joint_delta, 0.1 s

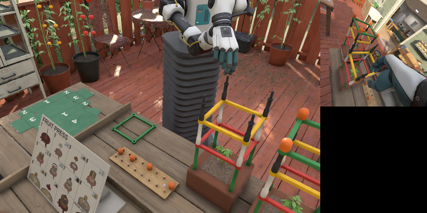R joints 68 -7 75 -16 -103 10, 648 -201 491, 6 -1 -100, 97 -24 6, 31, tips 15 24 125, 24 70 126, 6 70 125, -10 40 66, -21 39 59. Torso joints 399. Base. Camera 1276 -650 869, -76 26 -59, 32 95 0

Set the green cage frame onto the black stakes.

R444541571510478508499t500499500i500500500m500500500r500500499l500500500 B500500500
